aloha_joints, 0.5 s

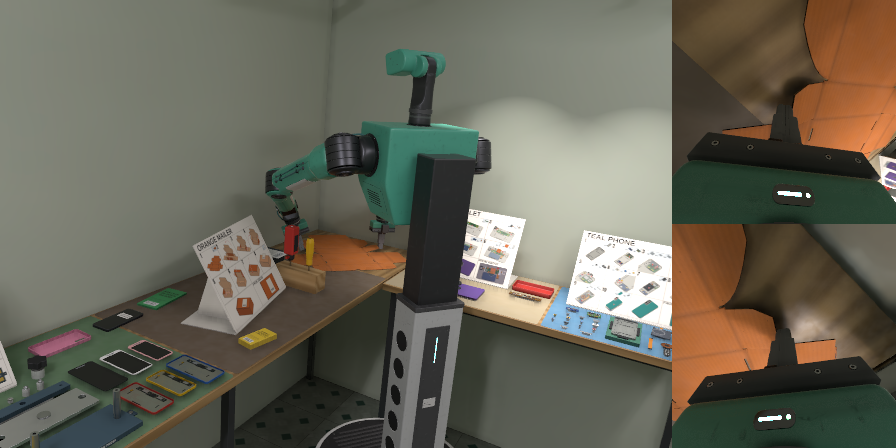R joints 76 26 -118 57 98 -54 39, 695 -257 25, 0 1 -100, -12 -99 -1, 0. L joints 66 15 -97 41 107 -52 8, 744 117 27, 6 -38 -92, -15 -92 37, 0. Torso joints 841. Base. Camera -1492 965 801, 88 -40 -26, -39 -92 7
[1.150, 0.265, -1.698, 0.714, 1.864, -0.900, 0.146, 0.00, 1.320, 0.446, -2.060, 1.001, 1.715, -0.937, 0.684, 0.00, 0.841, 0.000, 0.000, 0.000]

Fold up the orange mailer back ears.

[1.235, 0.162, -1.831, 0.800, 1.760, -0.884, 0.431, 0.05, 1.308, 0.471, -2.035, 1.019, 1.722, -0.897, 0.663, 0.00, 0.842, 0.000, 0.000, 0.000]
